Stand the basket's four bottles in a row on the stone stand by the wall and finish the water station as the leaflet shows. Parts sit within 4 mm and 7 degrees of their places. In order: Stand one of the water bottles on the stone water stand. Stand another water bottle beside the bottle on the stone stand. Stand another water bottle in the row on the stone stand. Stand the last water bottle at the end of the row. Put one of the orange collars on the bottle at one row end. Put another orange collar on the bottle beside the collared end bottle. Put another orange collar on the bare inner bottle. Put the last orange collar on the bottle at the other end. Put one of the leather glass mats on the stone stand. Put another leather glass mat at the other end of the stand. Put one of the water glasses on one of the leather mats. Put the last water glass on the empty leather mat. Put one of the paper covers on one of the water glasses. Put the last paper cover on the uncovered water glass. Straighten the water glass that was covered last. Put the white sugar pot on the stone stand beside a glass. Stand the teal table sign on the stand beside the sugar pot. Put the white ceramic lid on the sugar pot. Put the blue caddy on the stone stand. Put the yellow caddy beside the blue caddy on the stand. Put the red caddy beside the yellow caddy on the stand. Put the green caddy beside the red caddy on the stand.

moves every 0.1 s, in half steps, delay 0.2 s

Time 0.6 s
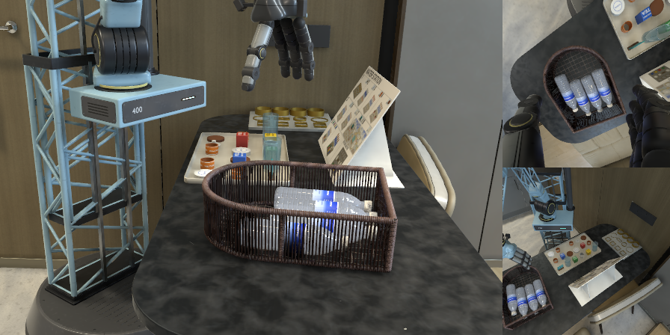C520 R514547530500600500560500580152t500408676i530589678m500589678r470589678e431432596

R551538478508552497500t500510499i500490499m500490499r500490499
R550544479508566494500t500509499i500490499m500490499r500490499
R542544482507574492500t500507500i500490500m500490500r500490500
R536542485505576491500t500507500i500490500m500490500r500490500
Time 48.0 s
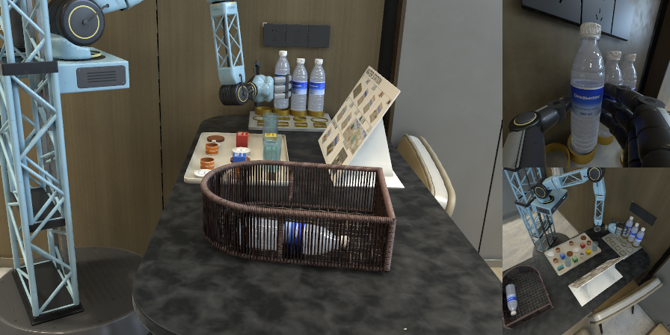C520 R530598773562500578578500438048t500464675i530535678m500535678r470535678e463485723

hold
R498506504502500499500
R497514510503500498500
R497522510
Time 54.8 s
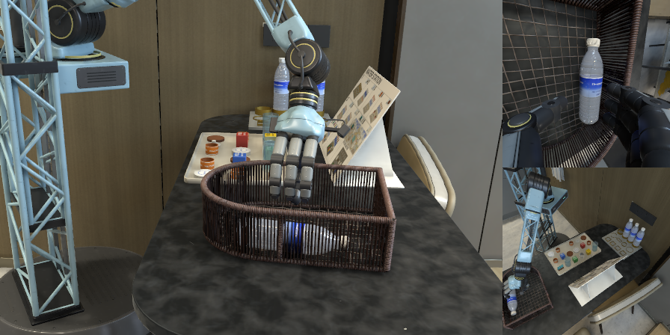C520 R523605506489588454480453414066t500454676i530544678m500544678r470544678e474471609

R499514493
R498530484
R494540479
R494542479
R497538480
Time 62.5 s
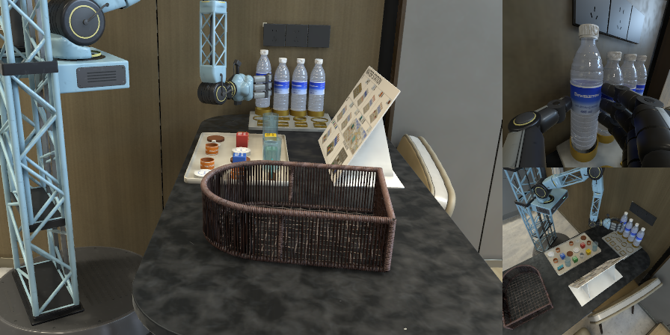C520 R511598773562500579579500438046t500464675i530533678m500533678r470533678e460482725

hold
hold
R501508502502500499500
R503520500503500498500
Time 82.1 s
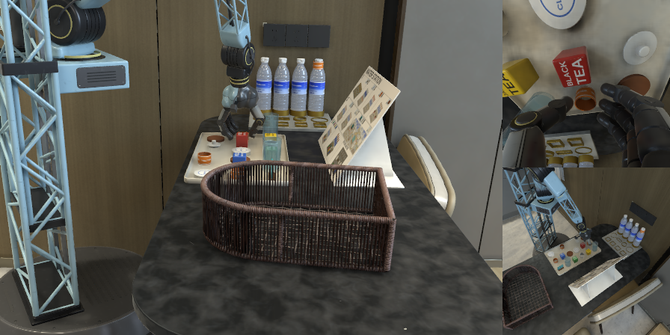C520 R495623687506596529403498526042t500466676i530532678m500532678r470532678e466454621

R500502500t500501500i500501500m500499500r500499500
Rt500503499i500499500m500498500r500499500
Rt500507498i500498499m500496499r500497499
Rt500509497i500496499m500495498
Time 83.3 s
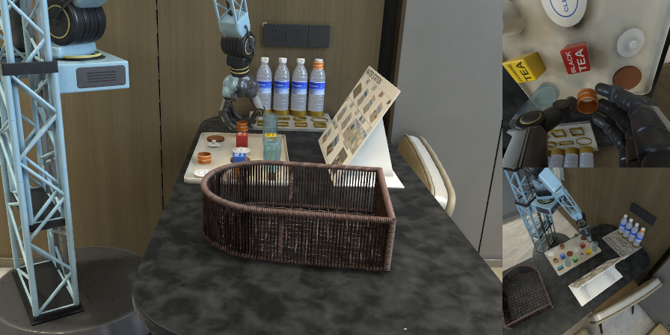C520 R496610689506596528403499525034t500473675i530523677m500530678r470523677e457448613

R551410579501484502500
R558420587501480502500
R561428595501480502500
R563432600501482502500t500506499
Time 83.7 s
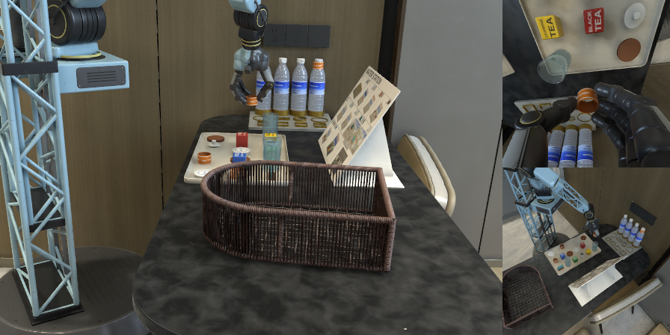C520 R506590704503596529401498515034t500473675i530523677m500530678r470521677e457449609

R564438602502482499500t500505499r500501500
R564442602502482499500
R566446601502482499500t500504499m500492498
R565450604500482500500i500501500
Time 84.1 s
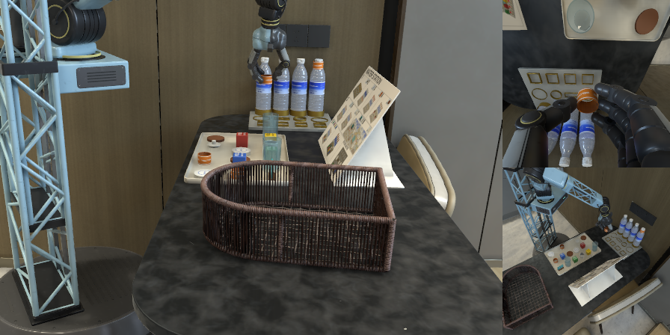C520 R519577724498596529400498501034t500473675i530522677m500530678r470522677e467456618

R565454606500482500500m500491498
R566458608502482499500t500504499
R566462608500482497500
R565468609500482497500
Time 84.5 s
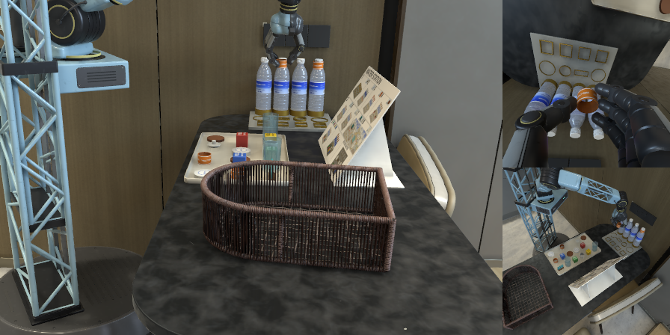C520 R533567747493596529401497487034t500473675i530523677m500530678r470522677e478466634

R562478612500484497500e539564609
R558490604500488497500
R544506580500494497500
R523516553
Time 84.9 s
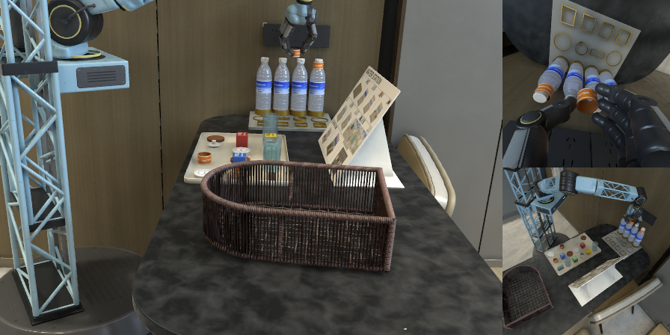C520 R547562769490596527403497475034t500472676i530523677m500530678r470522677e486479657

R510514525
R506506511
R502502503502500499500
hold
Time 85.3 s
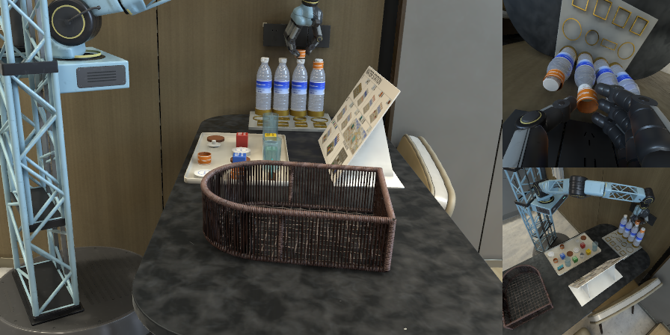C520 R550564777490596527403498475034t500472676i530523677m500530678r470522677e487484666

R500500497502500499500
hold
hold
R504512502498500501500
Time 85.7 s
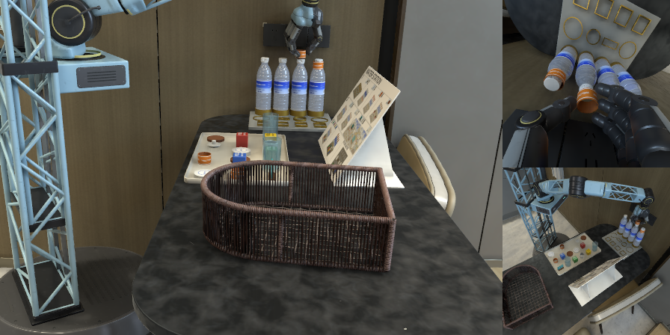C520 R550564777491596528403498474034t500472676i530523677m500530678r470522677e487484665

R506524501
R504534502498500501500
R502534499
R500530500
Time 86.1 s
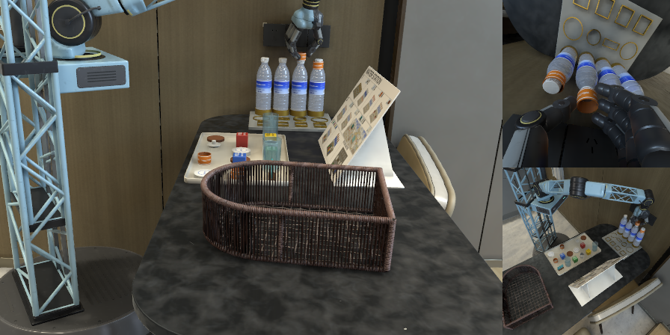C520 R551569777490596527403497474034t500472676i530523677m500530678r470522677e488487667

R500524500t500503499m500493498
R499514498t500501500m500498500
R499506498t500499500m500501500
Ri500501500r500501500
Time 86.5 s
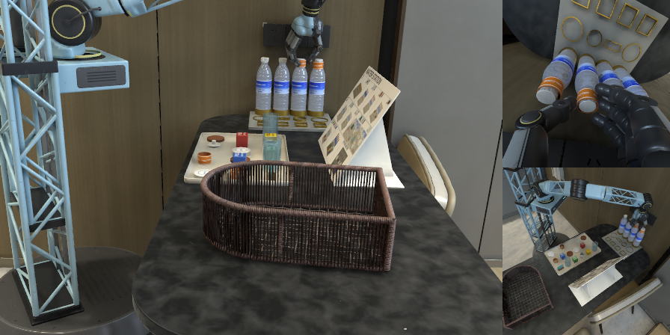C520 R551574777490596527403497474035t500472676i530523677m500530678r470522677e489489667

R499500498t500499500i500502500m500501500r500502500
Rt500499500i500502500r500502500
Rt500497500i500504500m500503500r500504500
R498498501t500496500
Ri500503500r500504500
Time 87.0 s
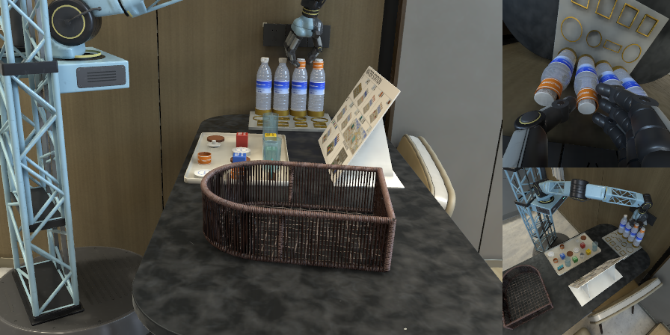C520 R550574777490596527403497474038t500470676i530525677m500532679r470524677e489489666

Ri500503501m500500499r500505501
Ri500503501m500498500
R500496497t500498500i500504501m500499500r500504501
R499482486t500498500i500504501r500504501
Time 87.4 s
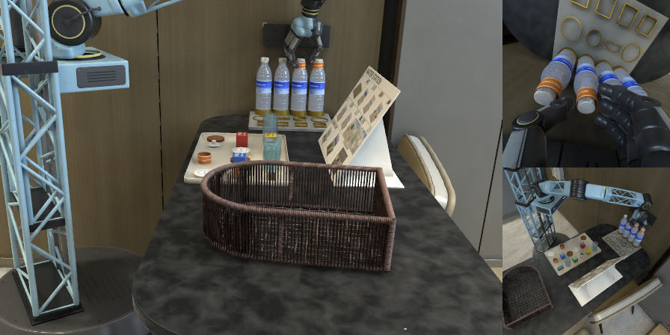C520 R550574777490596527403497474043t500467676i530529677m500534678r470529677e489488666

R495468468500504500500t500498500m500501500r500503500
R486466440500514500500
R476474417501526502500i500501500e478440410
R470484399501544502500e465422396
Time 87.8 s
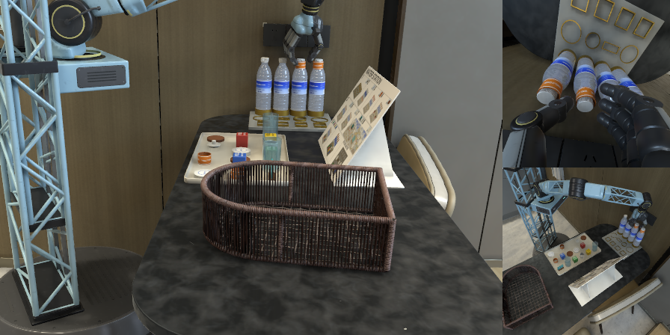C520 R550570772491596527403498477045t500465676i530533678m500533678r470533678e487482659

R465490390501560502500e447406402
R462494390500568500500e432396419
R461498391498570501500
R464502391500570503500
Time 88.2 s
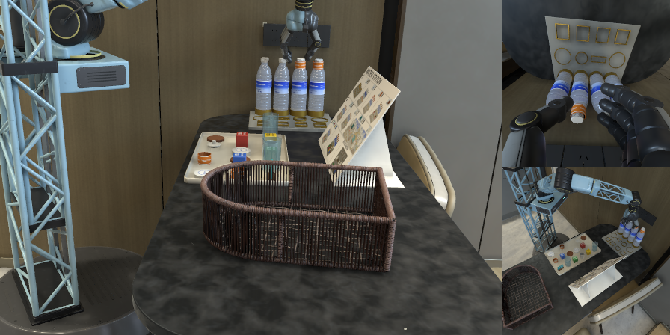C520 R543567751501596529401498512046t500465676i530533678m500534678r470533678e476463639

R465504393501570502500
R463504394500570500500
R463506394498570501500
R463508394498570501500
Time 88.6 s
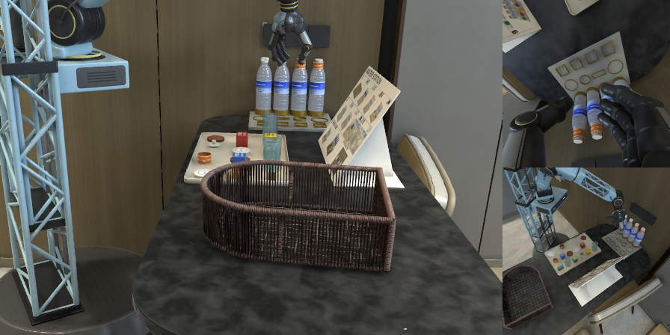C520 R536567728516595525420497560046t500465676i530534678m500534678r470533678e457442634

R464510391498572501500
R462510390498574501500
R464512391498574501500
R464514391498574501500
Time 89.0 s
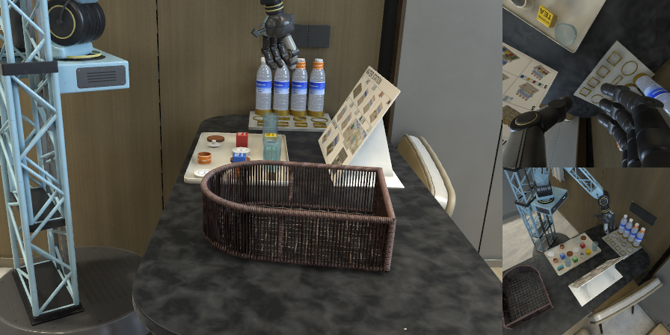C520 R528569705526596514462497592046t500465676i530534678m500534678r470533678e440427641

R464514391498574501500
R464516391497574500500
R466518392496574501500
R466520395497574502500
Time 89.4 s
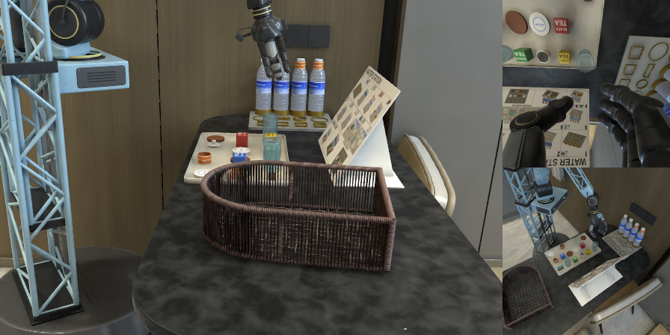C520 R521572681529596499516496599046t500465676i530534678m500534678r470533678e429421648

R465522393498574501500e497498510
R466524392498574501500
R468526391497574502500
R468528393497574502500
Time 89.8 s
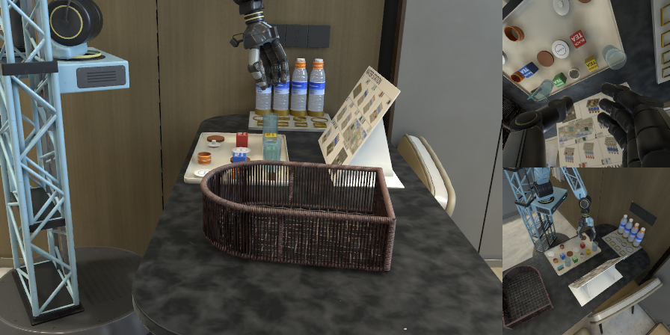C520 R513577658524596484565497576046t500465676i530534678m500534678r470533678e427420651

R468530393498574501500
R468532393498574501500
R469536392498574501500
R469542395498574501500
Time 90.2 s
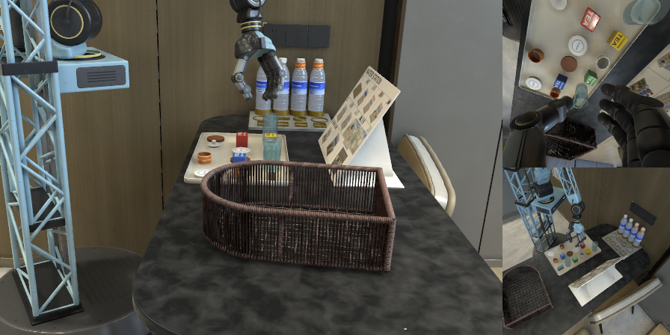C520 R506583635511596474595497531046t500465676i530534678m500534678r470533678e432422650

R469546395498574501500
R470552399498570501500
R472562402498566501500e562546459
R476574420498552501500e568552460
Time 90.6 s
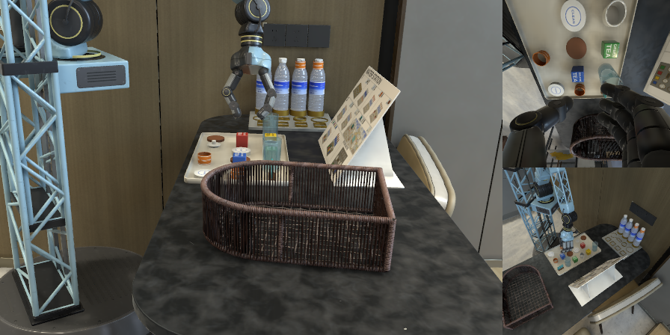C520 R498593610493596472595498470046t500465676i530534678m500534678r470533678e443429645

R484584444499532498500e569558472
R492580473499514498500
R497564492
R500540500
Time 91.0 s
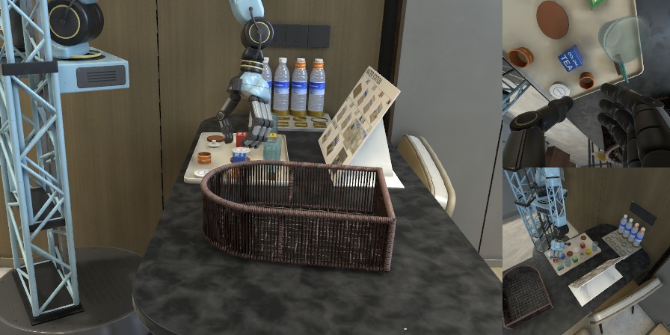C520 R494608598485596475584499446046t500465676i530534678m500534678r470533678e457440638

R500520503
hold
hold
R500502500
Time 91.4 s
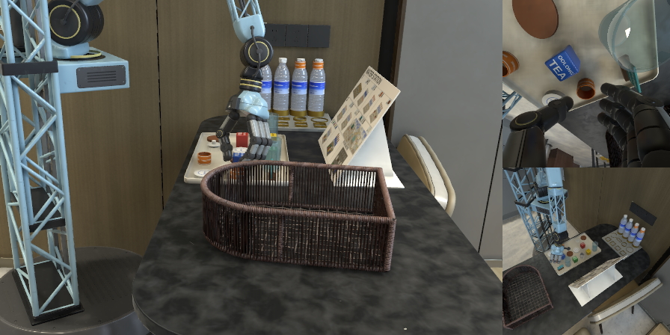C520 R494616597485596475584498446046t500465676i530534678m500534678r470533678e461444639

R501516502
R504532502
R503538500
R500534500t500502500i500498500m500498500r500499500
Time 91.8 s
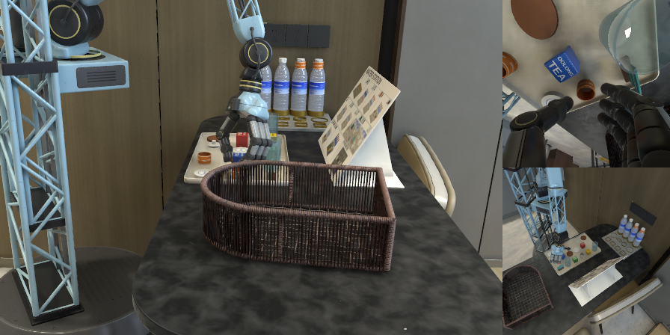C520 R494618598486596475584498446046t500465676i530534678m500534678r470533678e463447639

R497520500t500505500i500495500m500494500r500495500
R500508500t500505500i500495500
Rt500505500i500495500m500494500r500496500
R500502500t500501500i500499500m500499500r500501500
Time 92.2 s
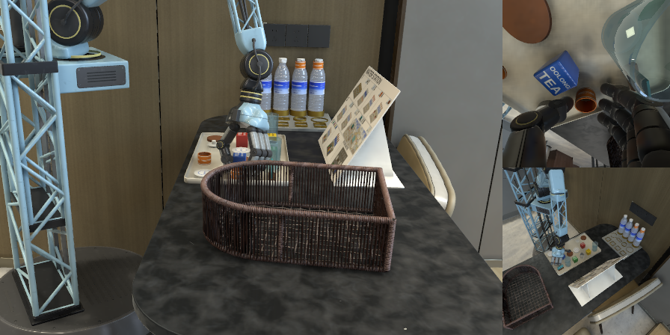C520 R494624598485596474584498446040t500467676i530531678m500530678r470531678e467450639

Rt500504499i500498499m500498499r500499500
Rt500507498i500497499m500496498r500497499
Rt500510497i500496499m500494498r500496499
Rt500505499i500499500m500495499r500498500
R500496500t500505499i500499500m500493499r500498500
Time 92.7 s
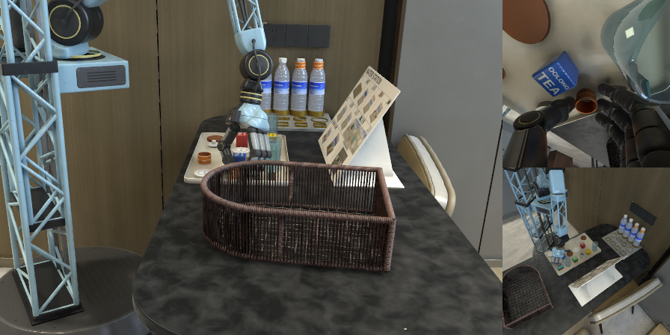C520 R494624598486596475584498446035t500471675i530527677m500529678r470527677e467451639

R500474500t500503499m500493499r500499500
R498448501t500502500m500494499r500501500
R500422503500498500500r500501500
R500410510500496500500
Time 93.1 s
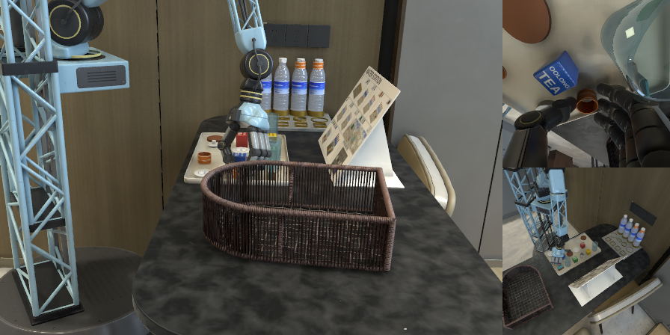C520 R494621598486596474584498446034t500472675i530526677m500529679r470525677e463447639

R506404531501482502500t500504499e425434511
R511406557500464503500t500505498i500499500m500494498r500499500e420436521
R514418580498446501500t500506498m500493498r500498500
R518430595500432500500t500507498i500498500
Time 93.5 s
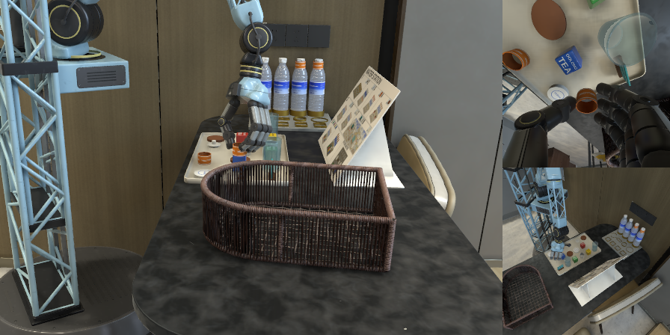C520 R495602602488596474589498454035t500471676i530525677m500529678r470526677e448433642

R519442602501426502500t500507498m500492498r500498500
R520448604500426503500
R522454607498426501500t500508498i500498500m500490498r500498500
R522458610500426500500
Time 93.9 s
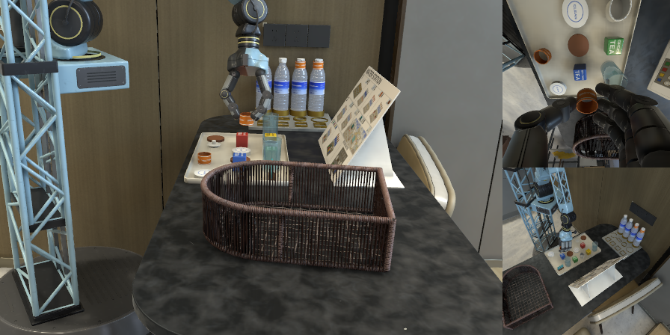C520 R500586624504596471600498509034t500472675i530524677m500529678r470524677e433423649

R519462609502426499500
R521464608501426502500t500506499m500491498
R522466610501426502500t500505499
R524470608501426502500t500503499i500501500m500492498r500501500
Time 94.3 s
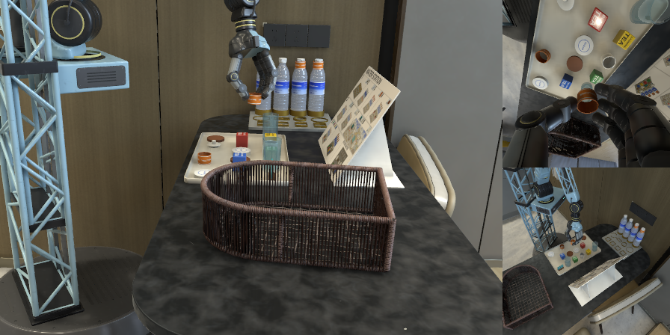C520 R504578645517595476584498554033t500473675i530522677m500530679r470523677e423418653

R524472608503426500500t500502499i500502500m500493498r500502500
R523472611503426500500t500502500e496496482
R525474610502426499500t500502500m500494499e507502477
R525478610502426499500t500505499m500492498e517506476
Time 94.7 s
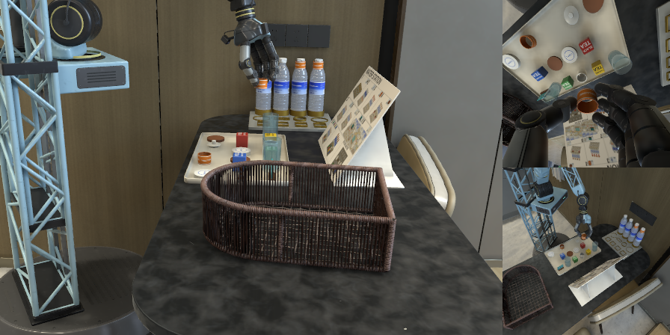C520 R509572669527596488543499590034t500472676i530523677m500529679r470524677e420417651

R526480612503426500500t500507498i500499500m500491498r500499500
R526480612503426500500m500492498
R528482610501426502500t500506498
R529484612501424502500t500505499m500493499
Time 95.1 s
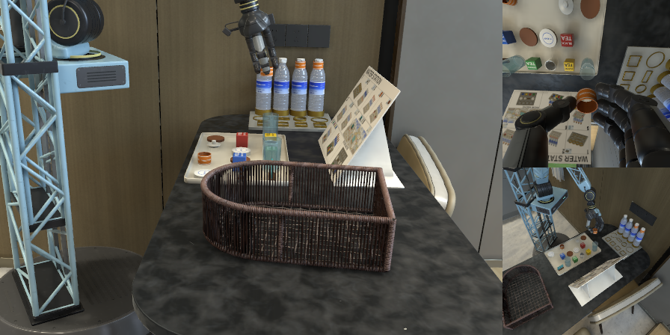C520 R515566696529596505483499599034t500472676i530523677m500529679r470524677e425419647

R527486613503424500500t500504499r500501500
R529486612504426502500i500501500
R528488610503428500500t500503499m500493498
R528490610503430500500t500502499
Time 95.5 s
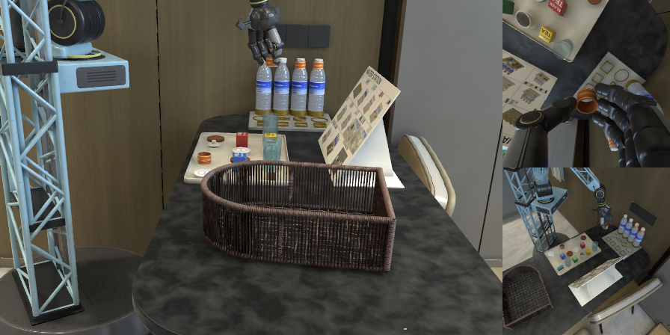C520 R519563717522596518439499579034t500472676i530523677m500529679r470524677e440428640

R524492608503430500500
R525494607503432500500t500505499m500492498
R525496604501432502500t500507498i500499500m500492498r500499500
R524498606500432500500t500509498i500498500m500491498r500498500
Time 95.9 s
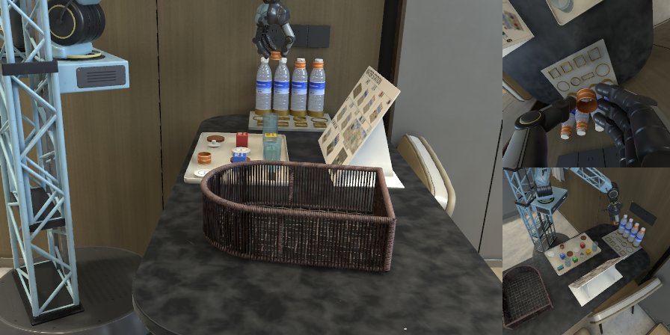C520 R524560740509596527407498538034t500471676i530524677m500529679r470525677e461444638

R525504610502436499500
R524508616502444499500t500507498
R520514601502458499500t500505499i500501500m500492498r500501500e553584578
R512520571502476499500t500503499m500493498
